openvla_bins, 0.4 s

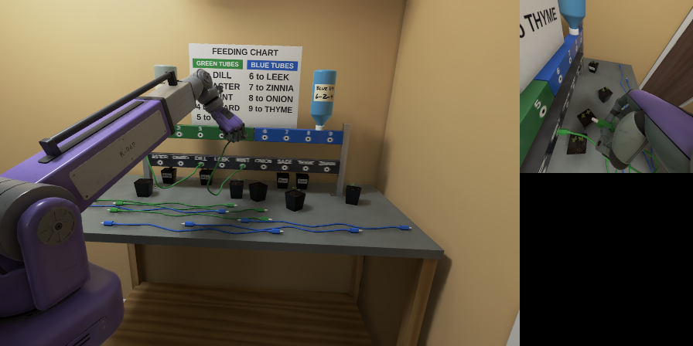R -91 -110 968, -3 75 66, 90 31 -31, 0, tips 18 36 105, 19 57 103, 7 31 72, -7 29 68, -17 29 62. Base. Camera 402, 3 -96 -28

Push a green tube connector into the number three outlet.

54 118 147 129 74 121 0 128 128 128 128 128 128 128 128 128 128 128 128 128 128 128 128 128 128
